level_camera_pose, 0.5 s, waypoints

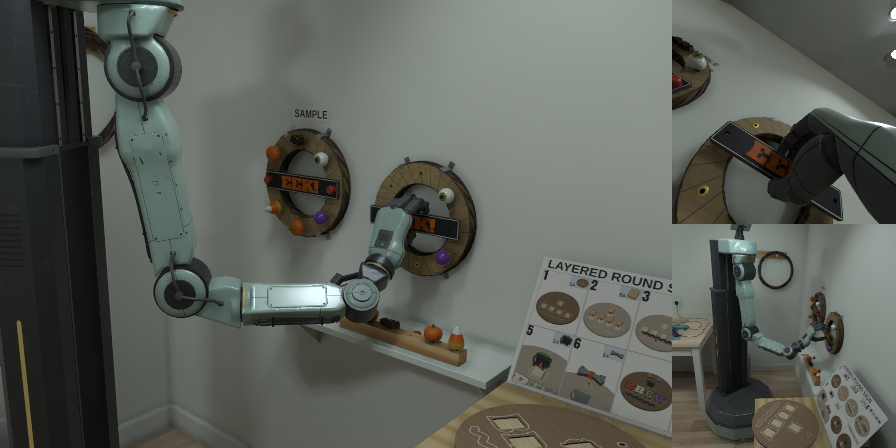R 169 304 1396, 58 1 81, 0 -100 2, 40, tips 19 24 149, 28 83 150, 5 83 150, -16 83 146. Camera 566, 0 22 98, 100 -1 0
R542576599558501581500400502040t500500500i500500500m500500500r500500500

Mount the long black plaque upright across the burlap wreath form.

R544576601558501581500400502025t500519496i500489497m500495499r500498499
